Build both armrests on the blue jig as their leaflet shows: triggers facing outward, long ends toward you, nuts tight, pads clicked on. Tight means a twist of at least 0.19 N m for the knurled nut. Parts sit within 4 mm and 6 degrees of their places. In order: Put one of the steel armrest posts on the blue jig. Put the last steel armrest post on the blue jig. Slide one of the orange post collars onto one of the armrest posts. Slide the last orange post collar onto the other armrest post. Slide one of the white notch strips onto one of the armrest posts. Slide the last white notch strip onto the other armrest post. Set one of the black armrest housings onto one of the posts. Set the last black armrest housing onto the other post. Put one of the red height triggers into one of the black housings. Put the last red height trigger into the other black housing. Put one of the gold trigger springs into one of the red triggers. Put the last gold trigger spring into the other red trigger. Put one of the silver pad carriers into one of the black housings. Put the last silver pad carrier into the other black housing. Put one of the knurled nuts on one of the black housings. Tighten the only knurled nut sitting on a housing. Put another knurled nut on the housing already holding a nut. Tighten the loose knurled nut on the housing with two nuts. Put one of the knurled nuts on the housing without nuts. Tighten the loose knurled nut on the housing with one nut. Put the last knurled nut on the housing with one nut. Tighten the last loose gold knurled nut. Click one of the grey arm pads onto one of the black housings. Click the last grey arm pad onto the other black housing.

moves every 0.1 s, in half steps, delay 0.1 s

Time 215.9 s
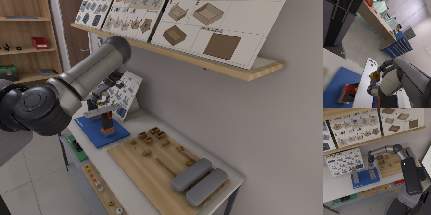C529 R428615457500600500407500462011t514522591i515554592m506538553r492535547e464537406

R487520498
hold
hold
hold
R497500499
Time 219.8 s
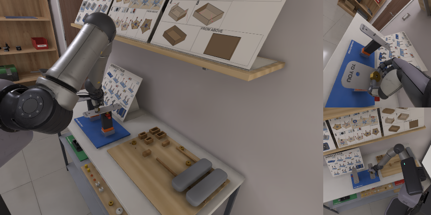C529 R427624458498600500509501600011t513522591i515554592m506538553r492536547e448518400

R497500492499660498500
R497500491500660500500
R493502492498660501500
R493502492498660501500
R491502492498660501500
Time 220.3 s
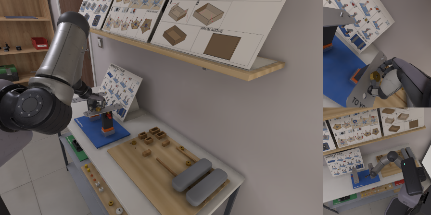C529 R428624457500600501593499538011t513522591i515553593m506538553r492536547e433524408

R489502493498660501500
R490502495499660503500
R491500497499652503500
R493500498498612501500t502507496
R495500497498564501500
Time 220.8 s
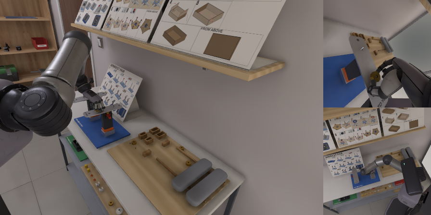C529 R427624457500600501578500437011t513522591i515553592m506538553r492536547e432539415

hold
hold
hold
hold
R498498501500484500500t501506497i501493496e491492497
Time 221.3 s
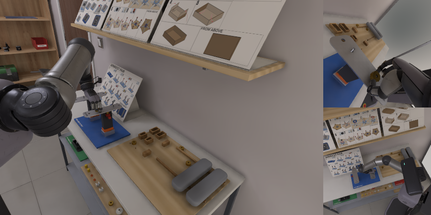C529 R426624456500600500564500424011t514522591i515554592m506538553r492536547e433541416

R500498500500464500500t500502499i500497499
R499498498502424499500t500499500i500501500
R501498497502388499500t499497500i500502500
R499498498500362500500t499496500i500503500e493428466
R499498498500348500500t499495501i500504500
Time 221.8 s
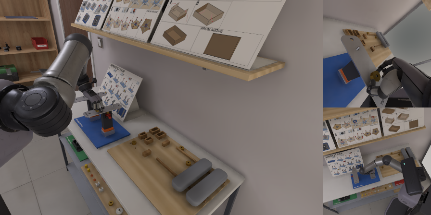C529 R427624457500600501590500457014t515520591i515556593m506538553r492536547e431533413

R499498498499344498500t499497499i499505499m500499504r500499504
R499498498499344498500t500500499m500499506r500498505
R497498497499342498500m500499506r500498506e525436454
R497498497497342499500m500500505r500499504
R496498495498342501500m500500504r500499503
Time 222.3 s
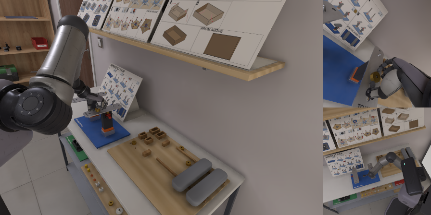C529 R427624458501600501582499558019t514517591i514561592m506536559r492534552e435520404

R496500495498342501500r500500502e601482467
R496500495498342501500
R496500495500344500500r500500501
R499500496500344500500
R501500497502344499500
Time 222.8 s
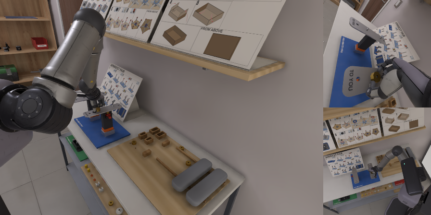C529 R426624457499600500477500597019t514518590i514561592m506536562r492534555e457520398

R504500501502344499500e597568493
R504500501502344499500
R505500503502344499500
R505500503502344499500
R504500501500344500500i500499500
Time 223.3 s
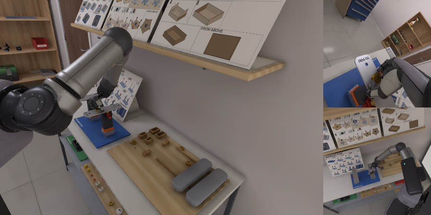C529 R426624457500600500407500536019t514518590i514561592m506536562r492534555e469533400

R501500497500352500500
R499498496498390501500
R499498496
hold
hold
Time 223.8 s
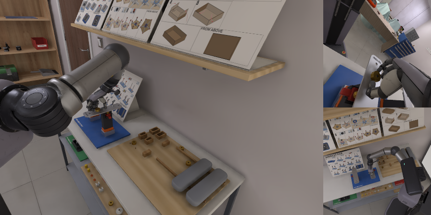C529 R426624457500600500409500459018t514518590i514560592m506536562r492534555e464543409

hold
hold
R497498499500502500500t500504500i500496500
R498498501500506500500t500505500i500495500
R498498501500510500500i500495500
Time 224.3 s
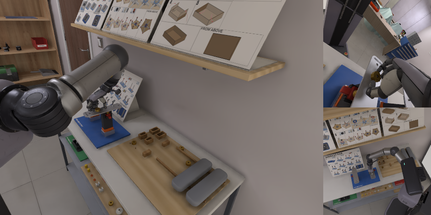C529 R426624457500600500409500458014t514520591i514557592m506536562r492534555e464543409

R497498499500512500500t500503500i500495500
R497498499500516500500t500499499i500499499
R497498499500526500500t500502499i501496498m500500499r500500499
R499498498500562500500t500505498i501494497m500500497r500500497
R500498500502604499500t501507498i501493497
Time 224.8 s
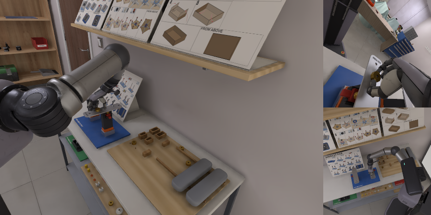C529 R426624458500600500403500474011t514522590i515555591m506536561r492534554e466541407

R499498498500634500500t501508497i501492497m500500497e534432444
R501498497500650500500m500500497r500500498
R501498497501656502500r500500498
R501498497500658500500m500500497r500500498
R503498497500658500500r500500498
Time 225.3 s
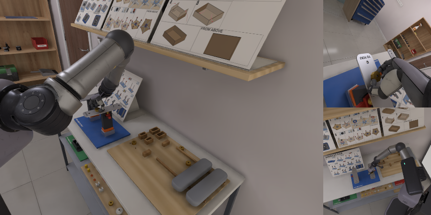C529 R426624458500600500432500573011t513523590i515555591m506536556r492534550e468528398

R503498497500658500500e401434505
R503498495502658499500t502507497m500500498r500501498
R504498494501658497500
R504498494501658497500e334472521
R503498495501658497500m500501499r500501499e351494522
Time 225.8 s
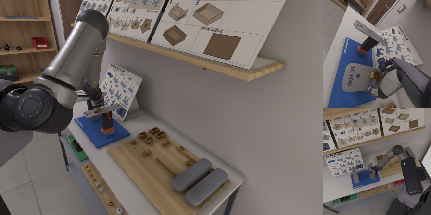C529 R427624458499600500521500598010t514523590i515555591m506536554r492535548e444517401

R498498494501658497500
R496500493499658498500
R493502492498658501500
R491502490497656503500
R489504491497656503500
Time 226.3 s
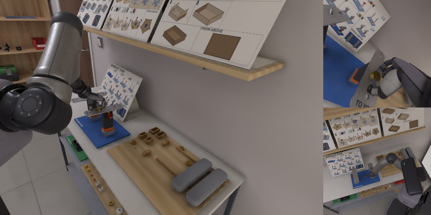C529 R428624457501600502596499527011t514523590i514555592m506537553r492536548e429523407

R487502494497656503500
R488502496499656503500
R489500499499650503500e521584539
R493500498498610501500e524564528
hold
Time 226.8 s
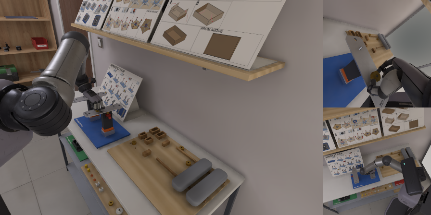C529 R426624457500600500571500429011t515523591i514555592m506537553r492536548e431538415

R497498499500526500500
R497498499
hold
hold
R497498499500484500500t500506498i501493498r500501499
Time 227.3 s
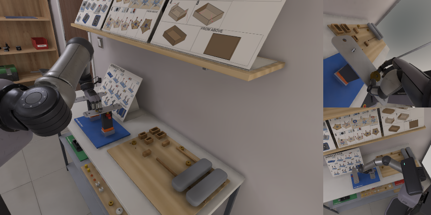C529 R426624457500600500566500425011t515523591i514555592m506537553r492536548e432540416

R499498498500464500500t500502499i500498499r500500499
R499498498500424500500t500499500i500501500r500499500
R499498498500388500500t500498500i500502500r500499501
R499498498500362500500t499496501i499503500r500500501e495428466
R499498498500350500500t499495501i500504500
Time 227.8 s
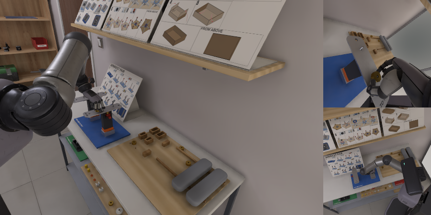C529 R427624457500600500595500468014t515520591i514557592m506537553r492535548e431533413

R499498498500344500500t499497500
R499498496500344500500m500499504r500499503
R499498496499344498500m500499506r500498505e525436454
R497498497499344498500m500499506r500498505
R494498496499342498500m500500505r500500504
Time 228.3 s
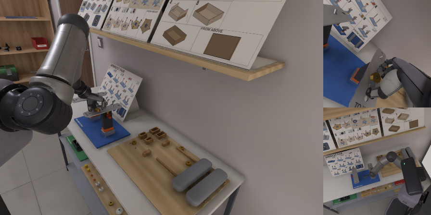C529 R427624458500600501574499567018t514517591i514561592m506536558r492534552e435520404

R494500496498342501500t500501499e603484466
R496500493498342501500
R498500494498344501500r500500501
R501500497500344500500m500500501
R502500499502344499500
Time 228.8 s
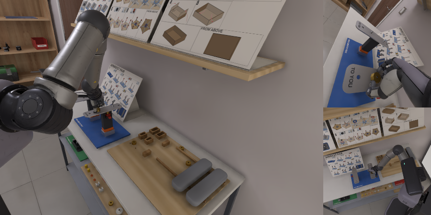C529 R426624457499600499476500597018t514518590i514561592m506536562r492534555e457520398

R503500501502344499500
R504500501502344499500e567574512
R507502502502344499500
R505500503502344499500
R503500501500344500500
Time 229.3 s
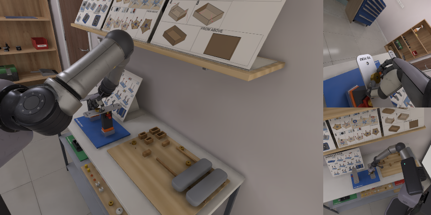C529 R426624457500600500403500525018t514518590i514561592m506536562r492534555e469534401

R502498499500352500500
R501498497498392501500
hold
hold
R498498494500492500500
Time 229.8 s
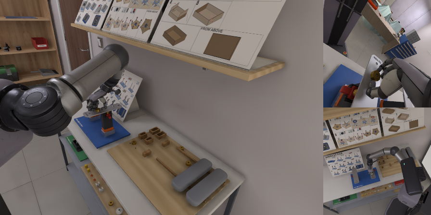C529 R426624458500600500409500458018t514518590i514561592m506536562r492534555e464543409

hold
hold
R497498499500504500500t500504500i500495499
R497498499500506500500t500505500
R497498499500510500500i500495500
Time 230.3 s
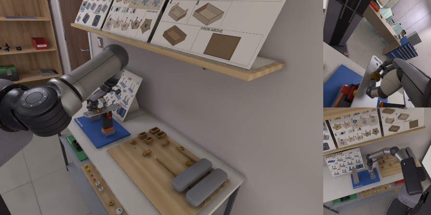C529 R426624457500600500409500459013t514521590i514557591m506536562r492534555e464543409

R497498497500512500500t500501500i500495500
R497498499500516500500t500499499i500498499
R499498498500526500500t500503499i501496498m500500498r500500499
R499498498500562500500t501507498i501494497m500500497r500500497
R500498500500604500500
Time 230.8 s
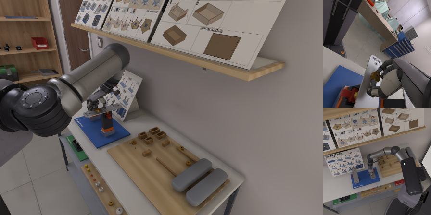C529 R426624457500600500403500474011t514522590i515555591m506536560r492534554e466541407

R499498498500634500500t501508497i501492497m500500497
R499498496500650500500m500500497r500500498
R499498496501656502500r500500498
R501498496501658502500m500500497r500500498
R503498497501658502500e429424490
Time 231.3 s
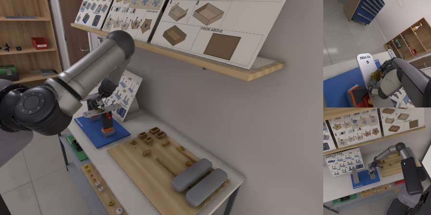C529 R426624457500600500424500565010t513523590i514555591m506536556r492534550e469528398

R503498497500658500500t502507497m500500497r500501498e399432506
R505498496499658498500
R506498494499660496500e345454522
R504498494501660496500m500501499r500501498e337472522
R502498493501658496500
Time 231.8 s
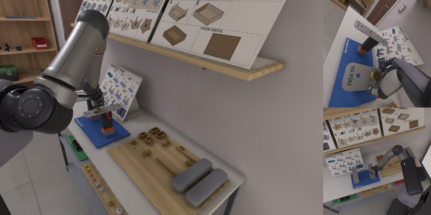C529 R427624458499600500521501598011t514523590i514555592m506537553r492535548e445517401

R500498494501658497500
R497500492500658500500
R495502491498658501500
R492502490498658501500
R491502490496658501500
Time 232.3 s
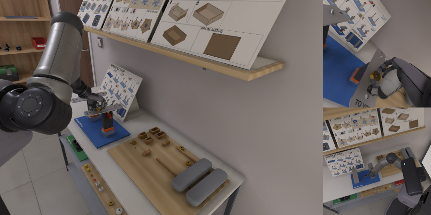C529 R428624457500600502596500527011t514523590i514555592m506537553r492536547e429523407

R489502493496658501500
R490502495499658503500
R491502497499650503500e524584541
R493500498498608501500e526564527
R496500499498562501500
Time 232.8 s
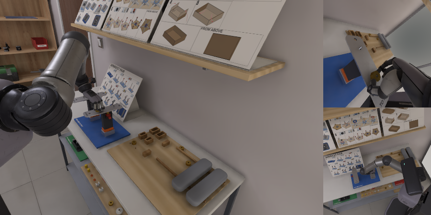C529 R427624457500600501574500433011t514523591i514555592m506537553r492536547e431538415

hold
hold
hold
hold
hold
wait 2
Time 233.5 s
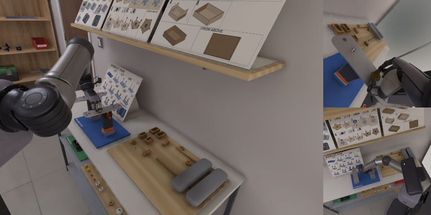C529 R426624457500600500566500425011t515523590i514555592m506537553r492536547e432540416

R499500496
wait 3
R499500498500486500500t500506498i501494498
R499500498500466500500t500502499i500498499
R499500498500426500500t500499500i500501500
R501500497500388500500t500497500i500502500
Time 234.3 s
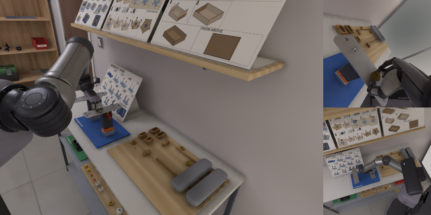C529 R426624456500600500577500436012t515523590i514556592m506537553r492536547e432538415

R501498497502362499500t499496500i499503500e493428466
R500498500502350499500t499496500i500503500
R499496498499344498500i499503500m500500501r500499501
R499496498499344498500t500499500i500502500m500499505r500499504
R497498499499344498500m500498506r500498506
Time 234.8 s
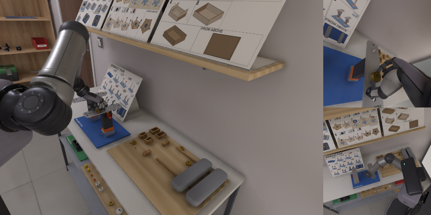C529 R427624457500600501595500530018t514518590i514560592m506537554r492535548e433524408

R497498497499344498500m500499506r500499506
R496498495497342499500m500500505r500499504
R496500495498342501500
R496500495498342501500r500500501
R496500495500344500500r500500501
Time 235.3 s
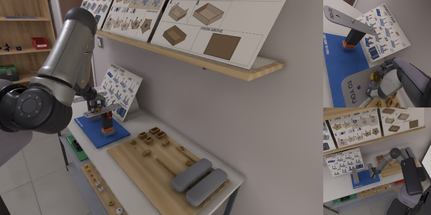C529 R427624457500600500519500598018t514518590i514560592m506536562r492533554e447518401

R499500496500344500500
R501500497502344499500
R504500501502344499500e597568493
R504500501502344499500
R505500503502344499500
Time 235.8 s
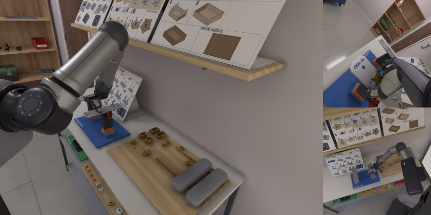C529 R426624457500600500423500563018t514518590i514560592m506536562r492533555e468528398

R505500503502344499500
R504500501500344500500
R501500497500352500500
R499498496498392501500
hold
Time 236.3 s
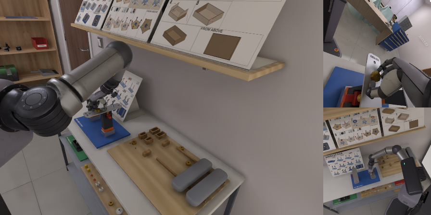C529 R426625457500600501405500468018t514518590i514560592m506536562r492533555e465542407

hold
R499498496
R499498498
hold
Rt500504500i500496500
R497498499500502500500t500505500i500495500
